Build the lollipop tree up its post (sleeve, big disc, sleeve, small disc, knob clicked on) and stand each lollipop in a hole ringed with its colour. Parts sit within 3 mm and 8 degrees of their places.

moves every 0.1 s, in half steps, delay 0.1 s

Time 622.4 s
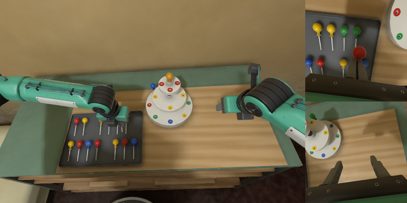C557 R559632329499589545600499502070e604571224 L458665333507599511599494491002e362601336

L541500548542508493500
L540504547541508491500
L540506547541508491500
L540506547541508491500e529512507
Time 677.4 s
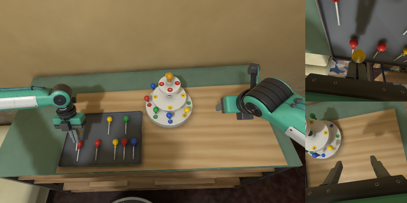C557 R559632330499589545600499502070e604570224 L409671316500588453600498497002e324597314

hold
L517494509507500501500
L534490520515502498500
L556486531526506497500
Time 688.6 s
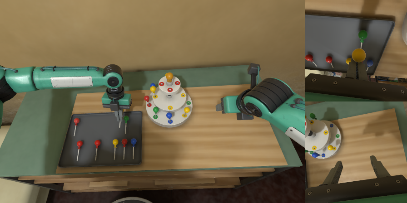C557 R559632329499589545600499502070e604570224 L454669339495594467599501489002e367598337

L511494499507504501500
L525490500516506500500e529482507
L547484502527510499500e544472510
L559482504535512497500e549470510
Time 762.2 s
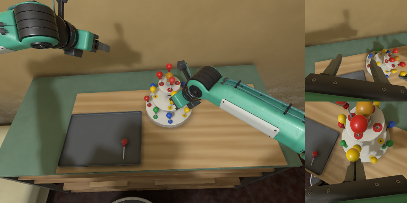C557 R517642344470590532580505560002e593585256 L450591366522576562594500467070e346561321

R554512557524480523500e519560476
R547522561524480523500e507564492
R529536561521484521500
R509544561516486516500
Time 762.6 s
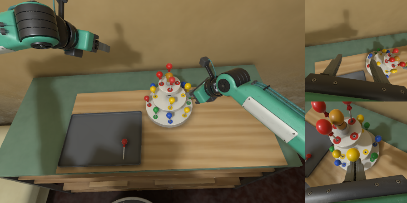C557 R529645356451578540569506572002e598597250 L450591366522576562594500467070e346561321

R483538548509492509500
R465524531
R471506514
hold
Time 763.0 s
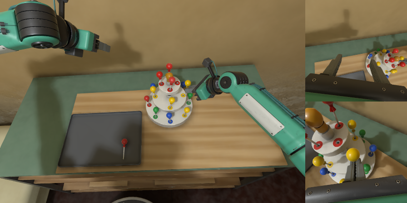C557 R528652366443570543564506577002e593607256 L450591367522576562594500467070e346561321

R499498498
hold
hold
hold
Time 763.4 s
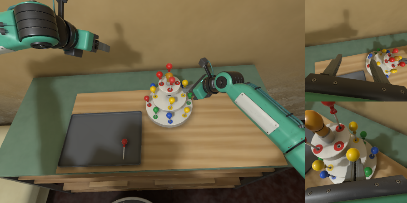C557 R526653367443571543564505576002e593607257 L450591366522576562594500467070e346561321

hold
R498498497
R498500497499500498500
R499502498498500497500
R499502498498498497500
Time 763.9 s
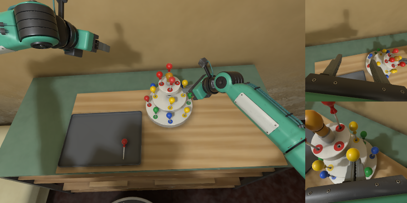C557 R526653367444571542564505576002e593607258 L450591366522576562594500467070e346561321

R499502498498498497500
R498504497
R498506497
R498508497
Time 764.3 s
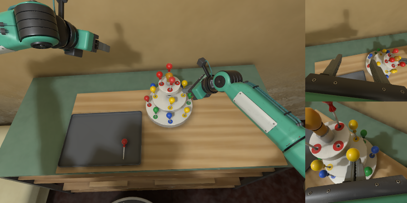C557 R526654367445573541564505577002e592606259 L450591367522576562594500467070e346561321

R499510498
R499510498
R499510498
R499508498
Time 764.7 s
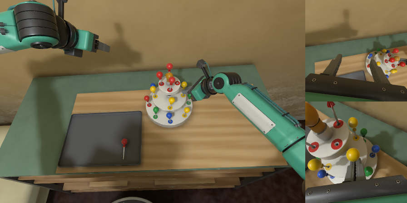C557 R526656367445573541564505577002e592607259 L450591366522576562594500467070e346561321

R501508497e495498507
R501506497e495498507
Re498500501
hold
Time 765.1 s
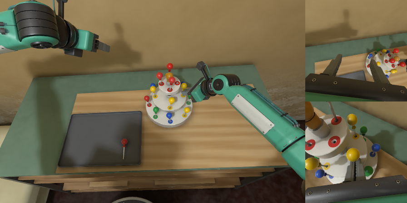C557 R526658367445573541563505577002e592607259 L450591367522576562594500467070e346560321

R499498498
hold
hold
hold
R498498497500500500512
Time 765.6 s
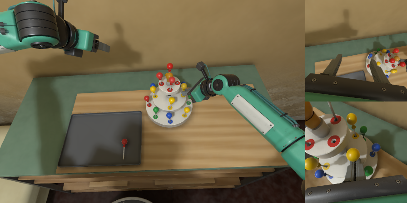C557 R526658367445573541564505577002e592608259 L450591366522576562594500467070e346561321

hold
hold
hold
R510488490
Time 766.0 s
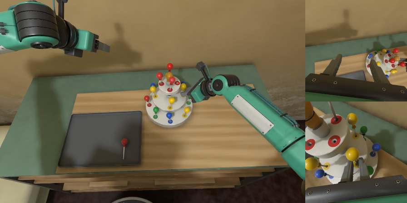C557 R525658367445573541564505577014e592607259 L450591366522576562594500467070e346561321

R531472474
R526470449497506495500
R497484420488514486500
R462500402481518478500e514442483
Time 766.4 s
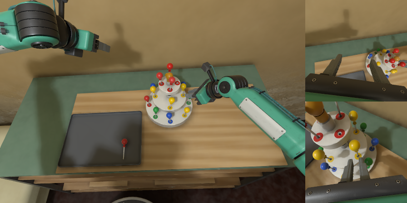C557 R529655360448575541566505575014e595605253 L450591367522576562594500467070e346561321

R442510400477522476500e502440499
R435516403476522477500e487446518
R435518403474522478500e480456530
R434518406471522477500
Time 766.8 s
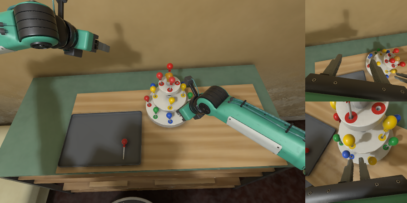C557 R518657340467588535577504563014e597593251 L450591366522576562594500467070e346561321

R433516412472522479500
R430518420470522480500
R430518431471522482500
R429516439470522483505e428480577
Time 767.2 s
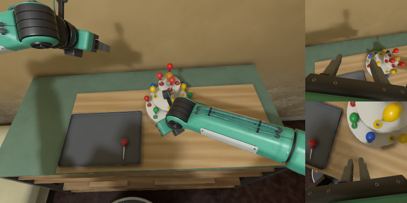C557 R503661323485597520587504549014e590587261 L450591366522576562594500467070e346561321

R429514446468524483500
R426514454469522485500
R427514463469522485500
R426514470468522488508
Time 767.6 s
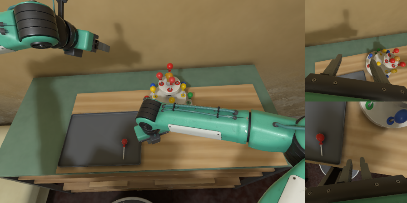C557 R488665313498600500594502533019e574584277 L450591367522576562594500467070e346561321

R425512480466522489500
R424512487467522491505
R425514493468520492500
R426518495469520494506e418534538
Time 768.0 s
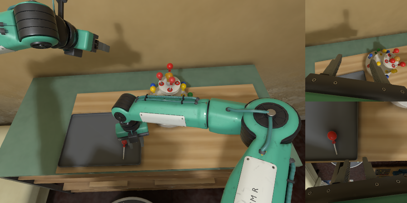C557 R473668309503597476599501517032e556588290 L450591367522576562594500467070e346561321

R429524496469520494500
R442532498475516496500
R460544497481512499500
R478538498491506500500
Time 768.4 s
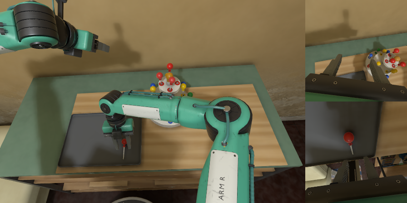C557 R459674310503590456600499505038e540597297 L449591367522576562594500467070e346560321

R492520498
R499502498500502500500
R501498497
hold
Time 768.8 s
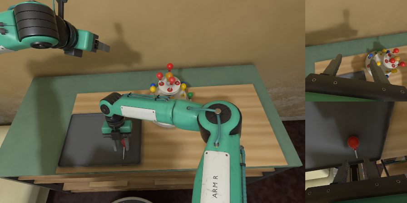C557 R457678310502589454600499502038e536602298 L450591367522576562594500467070e346560321

R502508499501500502486
R503522498501502502500
R504532495501502502485
R503532496
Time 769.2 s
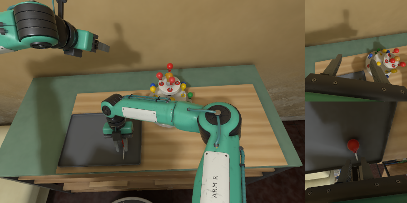C557 R457681310500589453600500501015e537603298 L450591367522576562594500467070e346560321

R503526496500502500500
R502514499
R502506499
hold
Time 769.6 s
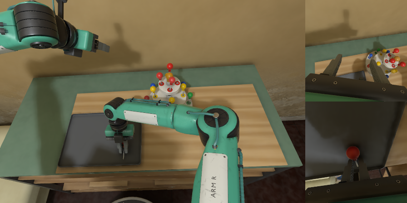C557 R457685310500588453600500500013e537607297 L450591367522576562594500467070e346560321

hold
R501498497503500501495
hold
R501498497500500500500
hold
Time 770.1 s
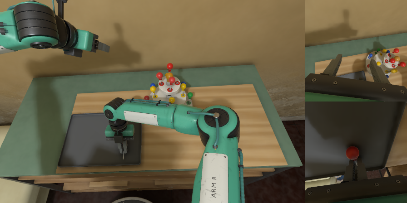C557 R457686309500589454600500500007e537607297 L450591367522576562594500467070e346560321

R502498499500500500493
Re498494501
hold
hold
